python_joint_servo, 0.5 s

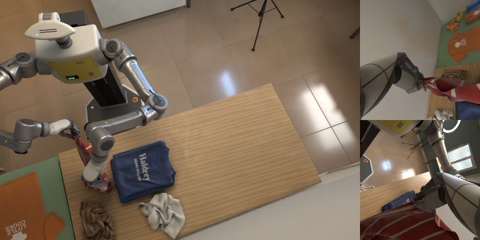R joints 102 66 -88 109 -41 48 96, 501 -33 1224, 36 23 -91, -56 83 -1, 0, tips 17 41 135, 27 51 135, 7 53 137, -11 51 131. L joints 81 42 -39 96 66 -81 15, 745 78 1295, 25 4 -97, -68 72 -15, 0, tips 17 -40 135, 23 -54 135, 6 -48 133, -11 -51 131. Torso joints 771. Base. Camera 944 396 2459, -32 7 -94, 20 98 0
right.servo_j([1.784, 1.144, -1.533, 1.910, -0.719, 0.840, 1.680])
right.gripper.move(0.000)
right.move_thumb(0.017, 0.041, 0.135)
right.move_index(0.027, 0.051, 0.135)
right.move_middle(0.007, 0.053, 0.137)
right.move_ring(-0.011, 0.051, 0.131)
left.servo_j([1.409, 0.729, -0.685, 1.668, 1.154, -1.420, 0.256])
left.gripper.move(0.000)
left.move_thumb(0.017, -0.040, 0.135)
left.move_index(0.023, -0.054, 0.135)
left.move_middle(0.006, -0.048, 0.133)
left.move_ring(-0.011, -0.051, 0.131)
torso.move(0.771)
base.move(0.000, 0.000, 0.000)

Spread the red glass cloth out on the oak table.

right.servo_j([1.900, 1.053, -1.542, 1.692, -0.614, 1.068, 1.752])
right.move_thumb(0.020, 0.067, 0.126)
right.move_index(0.022, 0.040, 0.130)
right.move_middle(0.006, 0.045, 0.132)
right.move_ring(-0.011, 0.052, 0.131)
left.servo_j([1.448, 0.725, -0.750, 1.543, 1.084, -1.369, 0.064])
left.move_thumb(0.019, -0.062, 0.126)
left.move_index(0.021, -0.040, 0.130)
left.move_middle(0.006, -0.045, 0.132)
left.move_ring(-0.011, -0.052, 0.131)
